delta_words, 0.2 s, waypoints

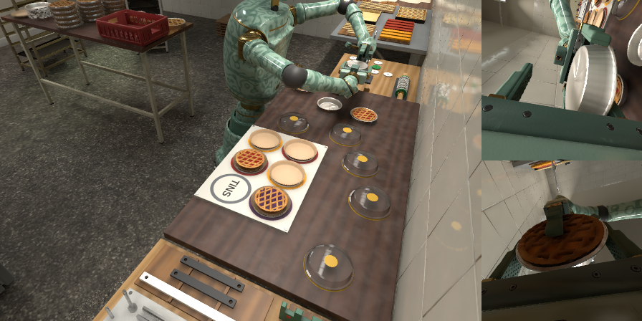R 548 614 1370, 44 -5 90, -90 1 44, 106. L 550 589 1365, -44 0 -90, 0 100 -1, 85. Base. Camera 790, 0 66 75, 100 0 0

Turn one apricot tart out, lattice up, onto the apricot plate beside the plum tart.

R up 19 away 1 tipaway 0 close 1 L right 0 tipaway 0 close 1 B500500500
